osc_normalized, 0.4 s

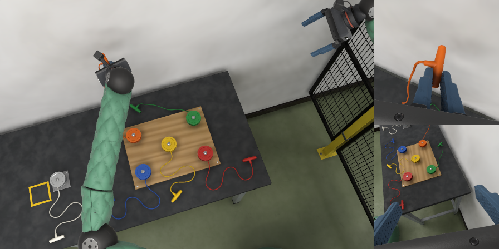R 894 -226 523, 14 74 -66, 99 -13 6, 110. L 1050 472 452, 74 18 -64, 24 -97 0, 13. Camera 337 347 1541, 35 -7 -93, -29 -96 -3

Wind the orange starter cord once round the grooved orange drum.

[0.000, 0.000, 0.000, 0.000, 0.000, 0.000, -1.00, -0.059, -0.590, -0.194, 0.006, 0.001, -0.173, 1.00]
